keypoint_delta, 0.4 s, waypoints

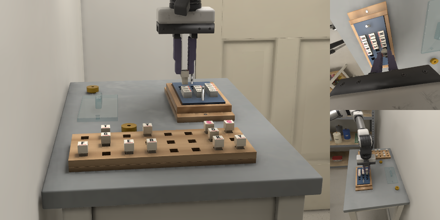R 40 229 1023, 0 100 1, -99 0 -11, 15. Base. Camera 1168, 0 30 95, 100 0 0

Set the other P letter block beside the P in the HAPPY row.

R499503500484500499514500502 B500500500
